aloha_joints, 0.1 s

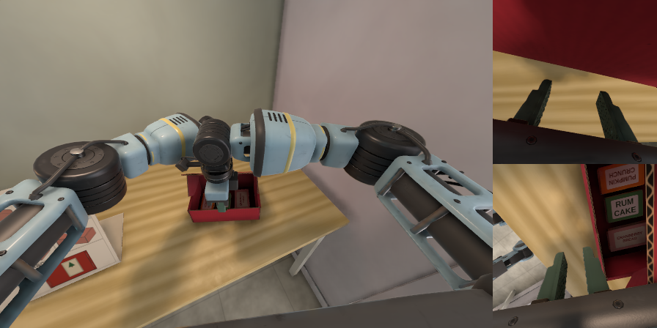R joints 109 9 -88 95 88 -90 -1, 435 33 180, 0 2 -100, 100 -6 0, 22. L joints 108 3 -106 46 91 -68 -137, 663 51 101, 21 -2 -98, 5 100 -1, 58. Torso joints 453. Base. Camera 167 -8 574, 73 -7 -68, -10 -100 0
[1.893, 0.045, -1.842, 0.810, 1.592, -1.183, -2.399, 0.53, 1.903, 0.160, -1.542, 1.653, 1.540, -1.574, -0.014, 0.20, 0.453, 0.000, 0.000, 0.000]

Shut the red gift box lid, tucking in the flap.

[1.880, 0.052, -1.892, 0.842, 1.601, -1.135, -2.362, 0.73, 1.896, 0.164, -1.545, 1.660, 1.540, -1.569, -0.015, 0.20, 0.453, 0.000, 0.000, 0.000]
